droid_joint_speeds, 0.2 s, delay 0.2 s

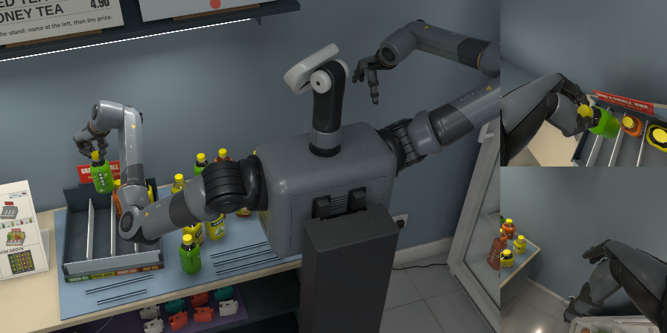R joints 49 130 -42 128 -73 47 -153, 441 -298 497, 0 0 -100, 100 -1 0, 96, tips 17 -13 122, 29 106 123, 6 107 125, -18 107 121. L joints 21 45 -1 92 18 -87 50, 605 507 331, 0 -2 -100, -70 -71 1, 19, tips 17 -30 123, 25 -65 124, 6 -65 124, -14 -43 57. Torso joints 916. Camera -858 415 1476, 73 -19 -66, -28 -96 -3

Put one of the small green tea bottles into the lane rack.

[0.01, 0.02, -0.01, 0.01, 0.01, -0.01, -0.01, 0.00, 0.000, 0.000, 0.000, 0.000, 0.000, 0.000, 0.000, 0.000, 0.000, 0.000, 0.000, 0.000, 0.34, -0.02, -0.16, -1.06, 0.05, 0.67, -0.19, 0.95, 0.000, 0.000, 0.000, 0.000, 0.000, 0.000, 0.000, 0.000, 0.000, 0.000, 0.000, 0.000, 0.000]
